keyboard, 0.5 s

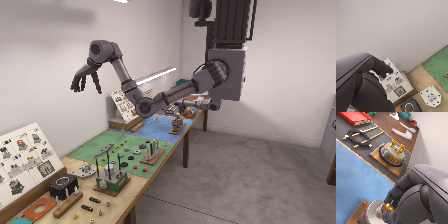R 124 669 1779, -1 100 0, 35 1 94, 9, tips 14 32 124, 21 58 126, 5 56 124, -12 43 56, -28 40 51. L -378 248 970, 0 100 0, 93 0 -38, 96, tips 15 12 123, 26 -105 124, 5 -106 125, -16 -106 122, -40 -102 103. Base. Camera 1618, 0 35 94, 100 0 0

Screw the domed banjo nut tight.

R> d1 e54 x9 thumb 2 0 0
